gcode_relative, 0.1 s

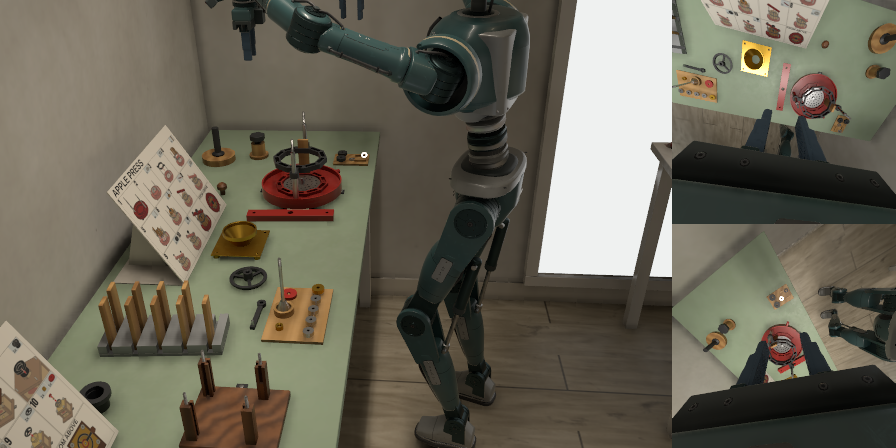R 481 -231 498, 0 -1 -100, -100 -3 0, 44. L 559 221 495, 1 0 -100, 34 -94 0, 34. Base. Camera -407 1638 973, 40 -77 -51, -90 -44 -4

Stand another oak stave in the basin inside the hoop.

M100 (base) 0.0 2.9 0.2
